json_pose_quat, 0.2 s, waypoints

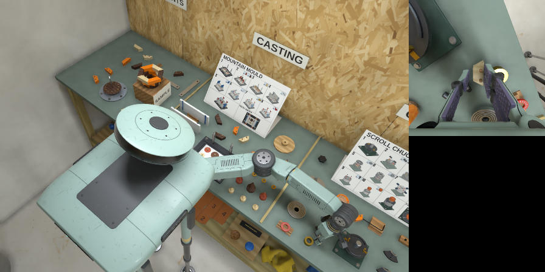R 434 -619 34, 0 0 -100, -85 53 0, 30. Base. Camera -244 -429 1318, 49 33 -81, 61 -79 5
{"arm": {"position": [0.434, -0.619, 0.034], "rotation": [0.001, 0.484, -0.875, -0.001], "gripper": 0.030}, "base": [0.000, 0.000, 0.000]}

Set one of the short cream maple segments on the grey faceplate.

{"arm": {"position": [0.434, -0.619, 0.027]}}
